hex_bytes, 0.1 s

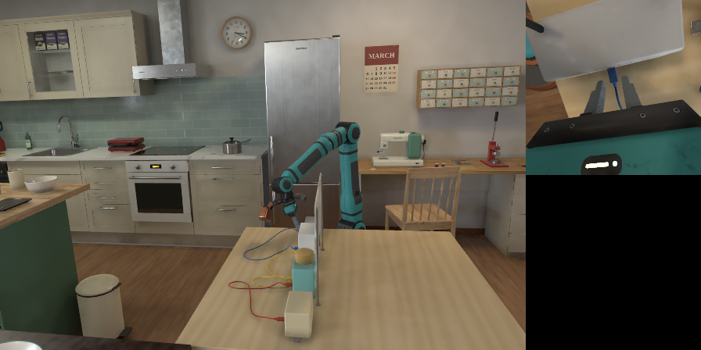R 150 709 1922, 34 94 -7, -19 -1 -98, 30. Base. Camera 776, -1 22 97, 100 4 0

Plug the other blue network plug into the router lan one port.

77A7C1712800800800B11800800800
